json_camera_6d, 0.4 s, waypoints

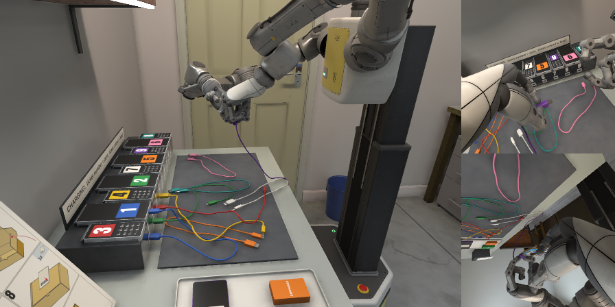R -32 -162 962, 19 29 -94, 65 67 35, 7, tips 17 34 122, 19 68 124, 7 47 80, -11 44 71. L 13 -95 882, -6 77 63, 97 -11 22, 0, tips 18 -39 122, 19 -63 124, 7 -49 68, -11 -46 61. Base. Camera 487, 0 -91 -41
{"right": {"position": [-0.032, -0.162, 0.962], "rotation": [-0.732, 0.679, 0.062, 0.653, 0.673, 0.348], "gripper": 0.007, "thumb": [0.017, 0.034, 0.122], "index": [0.019, 0.068, 0.124], "middle": [0.007, 0.047, 0.080], "ring": [-0.011, 0.044, 0.071]}, "left": {"position": [0.013, -0.095, 0.882], "rotation": [-0.240, -0.628, 0.741, 0.969, -0.105, 0.224], "gripper": 0.000, "thumb": [0.018, -0.039, 0.122], "index": [0.019, -0.063, 0.124], "middle": [0.007, -0.049, 0.068], "ring": [-0.011, -0.046, 0.061]}, "base": [0.000, 0.000, 0.000]}

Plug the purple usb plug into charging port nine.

{"right": {"position": [-0.006, -0.121, 0.938], "rotation": [-0.750, 0.660, 0.035, 0.585, 0.638, 0.501], "gripper": 0.007, "thumb": [0.017, 0.034, 0.122], "index": [0.019, 0.068, 0.124], "middle": [0.007, 0.047, 0.079], "ring": [-0.011, 0.044, 0.071]}, "left": {"position": [0.013, -0.095, 0.883], "rotation": [-0.239, -0.628, 0.740, 0.969, -0.106, 0.224], "gripper": 0.000, "thumb": [0.016, -0.058, 0.115], "index": [0.025, -0.037, 0.104], "middle": [0.007, -0.049, 0.069], "ring": [-0.011, -0.046, 0.061]}, "base": [0.000, 0.000, 0.000]}
